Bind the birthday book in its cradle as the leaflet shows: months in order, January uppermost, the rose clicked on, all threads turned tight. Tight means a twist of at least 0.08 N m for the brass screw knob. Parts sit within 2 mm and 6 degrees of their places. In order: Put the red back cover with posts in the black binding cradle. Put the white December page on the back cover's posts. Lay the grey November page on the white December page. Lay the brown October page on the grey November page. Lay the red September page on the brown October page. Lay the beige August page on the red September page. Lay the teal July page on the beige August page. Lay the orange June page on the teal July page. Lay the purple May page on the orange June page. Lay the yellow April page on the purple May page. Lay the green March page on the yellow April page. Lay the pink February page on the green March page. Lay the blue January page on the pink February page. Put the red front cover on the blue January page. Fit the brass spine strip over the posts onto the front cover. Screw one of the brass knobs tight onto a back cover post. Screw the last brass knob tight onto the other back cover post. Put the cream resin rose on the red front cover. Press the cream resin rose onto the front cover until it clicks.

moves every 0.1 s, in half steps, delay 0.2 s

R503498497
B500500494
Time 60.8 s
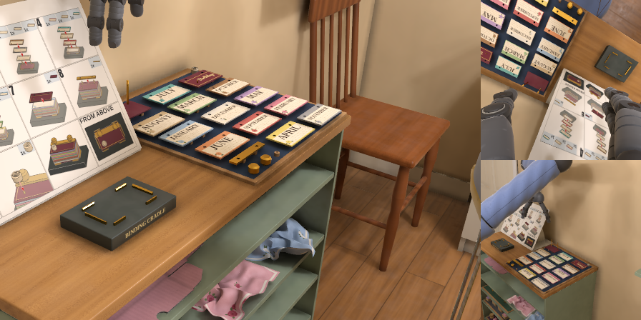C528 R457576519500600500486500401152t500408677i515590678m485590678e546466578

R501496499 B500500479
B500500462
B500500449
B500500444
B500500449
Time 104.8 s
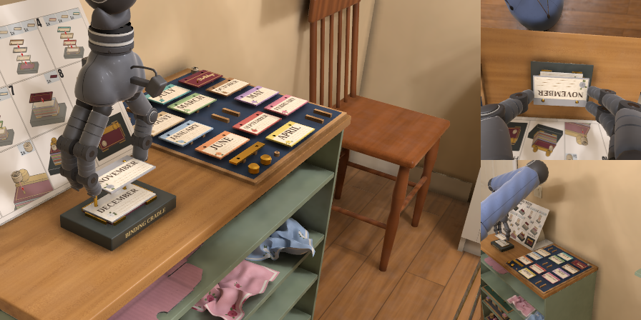C528 R462613460500600500447500415096t500440677i515557678m485558678e521489544

R503500497
R504500498
R503500500
R503500500
R500500500
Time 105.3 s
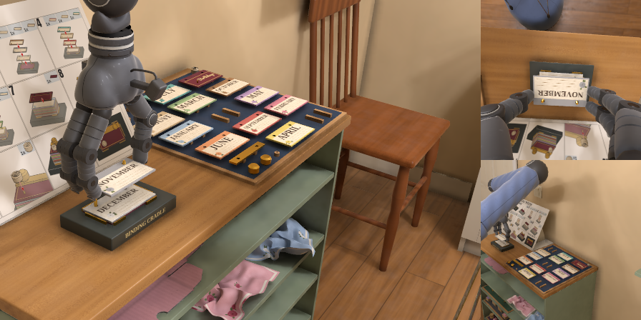C528 R463614460500600500447500415096t500440677i515557678m485558678e521489543

R499500499
R498500496
R501500496
R503502497
hold
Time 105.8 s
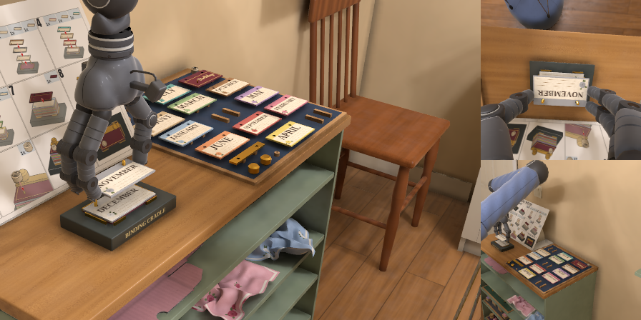C528 R462615460500600500447500415096t500440677i515557678m485558678e521489543

hold
hold
R503506497
R503516497
R501528499
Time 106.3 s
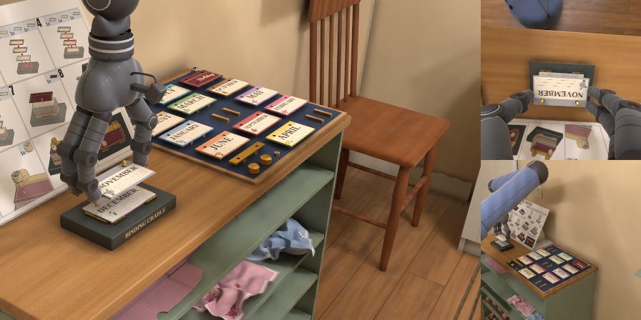C528 R462616460500600500447500415096t500440677i515557678m485558678e521490543

R500534497
R500530497
R501520499t500506500i500494500m500496500
Rt500502500i500498500m500499500e497506497
R501502499t500499500i500501500m500501500
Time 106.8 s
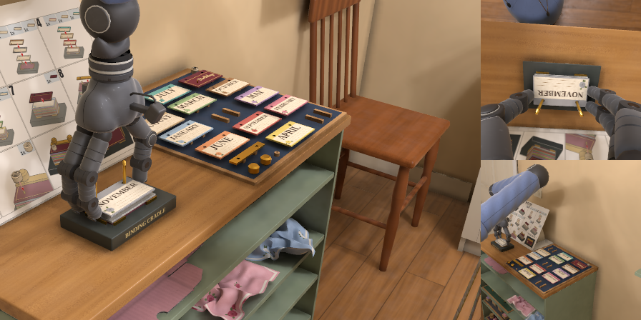C528 R462623460500600500447500415096t500440677i515557678m485558678e519495543

Rt500498500i500502500m500502500
Rt500497500i500503500m500503500
Rt500497500i500504500m500504500
Rt500497500
Rt500499500
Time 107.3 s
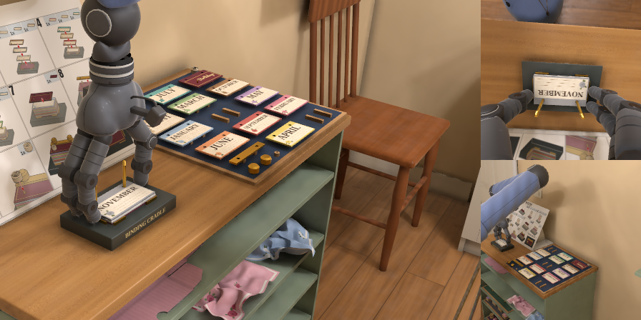C528 R462624460500600500447500415101t500437677i515560678m485560678e519495543

Rm500504500
hold
Rm500505500
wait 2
R503486497m500503500
R503468497
R501438499m500499500
R505420507i500501500e523454507
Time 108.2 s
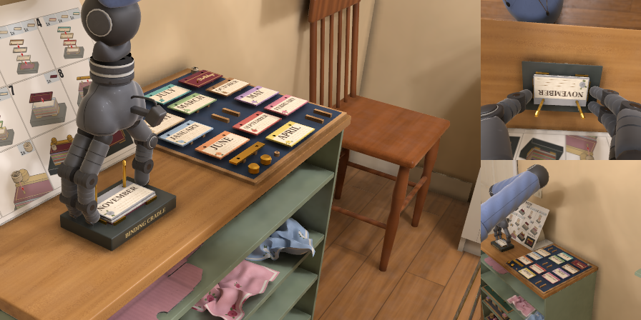C528 R462623460500600500447500415105t500435677i515562678m485564678e519495543

R522432536e534456534
R539458567e543472563
R547482588m500499500e547488583
R550496594e548496587
R553502594e551500587
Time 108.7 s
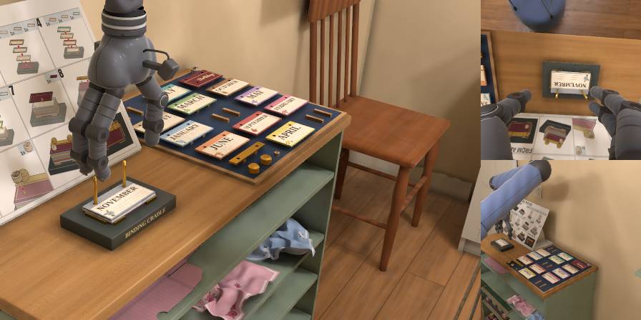C528 R467608468499600500447500415105t500435677i515563678m485564678e527484551

R553502594e554502584
R553502594e560502583
R552502595e562504580
R552502595e565504577
R553502596e569506576
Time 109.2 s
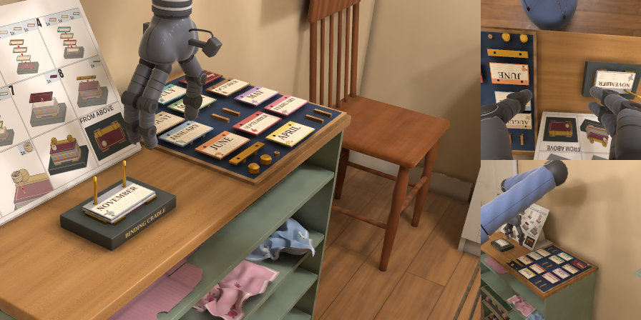C528 R481609494499600500447499415105t500435677i515563678m485563678e543483575

R554502595e573508574
R553500594e576510571
R553500594e579512568
R553502594e581516568
R552502595e584514562
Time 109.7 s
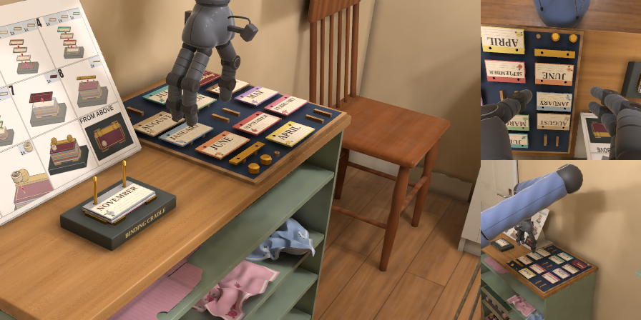C528 R495610520499600500447499415105t500435677i515563678m485563678e563484595

R552500595e587516559
R552502595e588518555
R547504597
R536506600
R522510604e568528538
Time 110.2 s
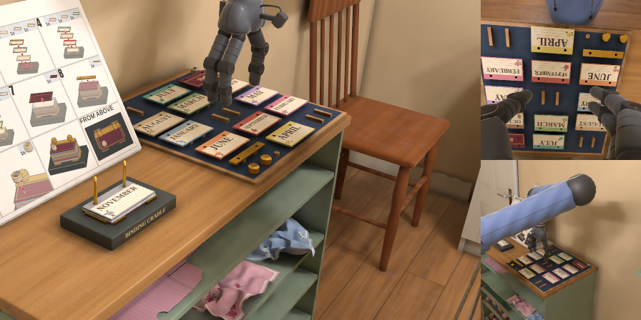C528 R509611546500600499447499415105t500435677i515563678m485563678e587488612

R498512603e548524527
R480516600e525522517
R462518595e503520508
R454518587e489520503
R460514569e484514499
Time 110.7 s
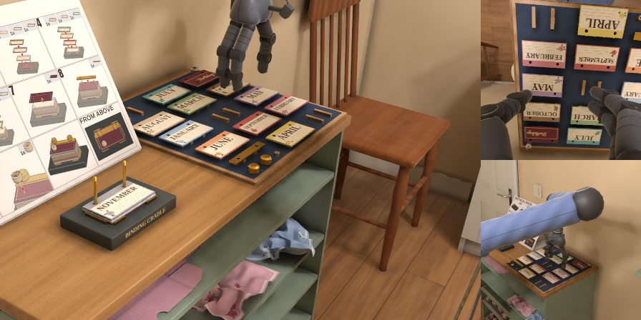C528 R513614574500600499448499415105t500435677i515563678m485563678e604495622

R470512548
R480504528
R489498512
R497498503
hold
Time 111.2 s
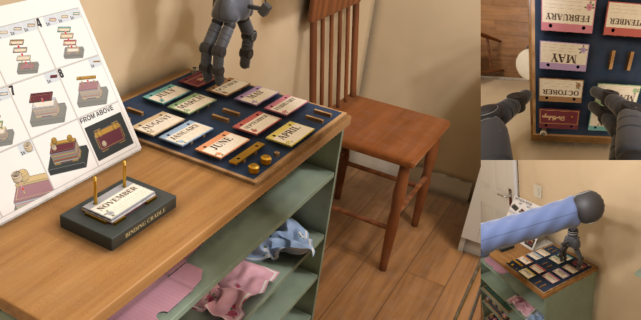C528 R504619591500600499447499415105t500435677i515563678m485563678e602497622

hold
R500496497
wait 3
R497504497
R494514497
R494524497
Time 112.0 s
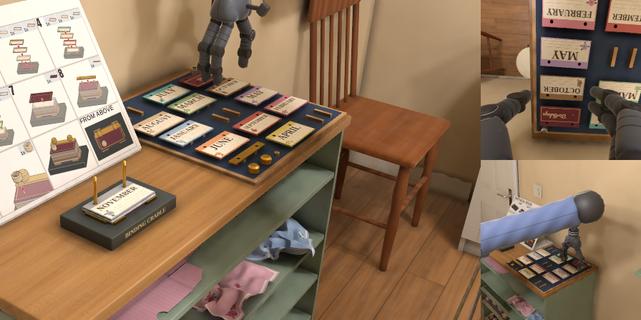C528 R503619591500600500447500415105t500435677i515563678m485563678e601498622

R497528497
R500524497
R501518499
R501512499
R501508499e496518504
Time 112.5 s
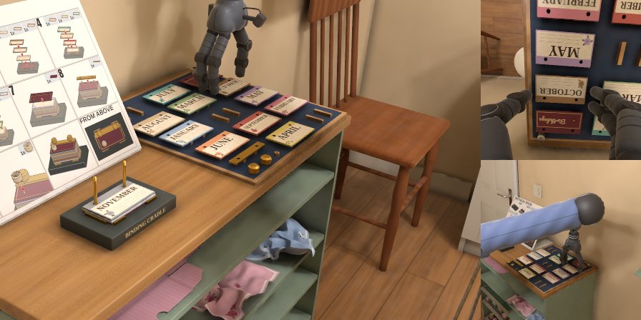C528 R502625591500600500447500415105t500435677i515563678m485563678e599501622

Re500516506
R503500497
R503500497
Rt500504500i500495500m500496500
Rt500505500m500495500
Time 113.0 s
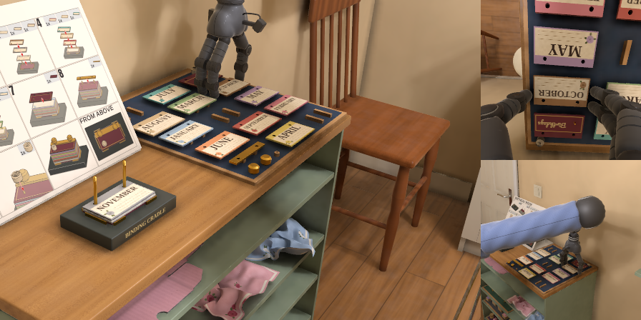C528 R502628592500600500447499415105t500435677i515563678m485563678e599503623

Ri500494500m500495500
Rt500499499i500495500m500494500
Rt500501500i500498500m500498500
Rt500504500i500496500m500497500
Rt500510500i500493500m500493500
hold
Rt500509500i500492500m500492500
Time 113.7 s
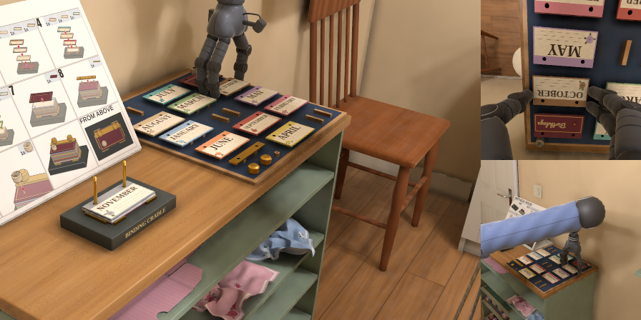C528 R502628591499600499447499415099t500438677i515559678m485559678e599503623

Ri500491500
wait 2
R501486499
R504472496
R512456481
R524448462
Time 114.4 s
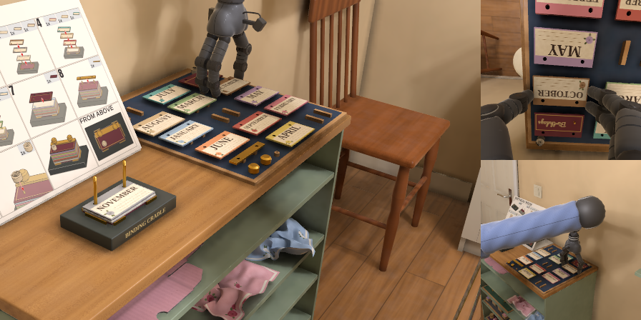C528 R502626592500600500447499415095t500439676i515557678m485557678e599503623

R538452437
R548462417e511482497
R548466405e504478493
R542468400e491478489
R526472394e472480483
